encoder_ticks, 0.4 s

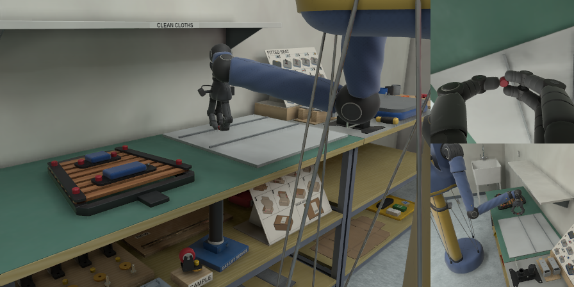R joints -6 17 16 106 49 -113 -11, 507 -578 839, 0 -1 -100, 64 -77 1, 7, tips 0 -16 158, 15 13 160, -15 13 160. Torso joints 925. Base. Camera 82 763 1199, 30 -91 -28, -95 -32 0
1985,2240,2233,3257,2602,767,1920,7,0,-16,158,15,13,160,-15,13,160,925,0,0,2048

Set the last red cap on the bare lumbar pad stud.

1993,2242,2114,3289,2600,763,2045,3,0,-14,157,15,12,159,-15,11,159,925,0,0,2048
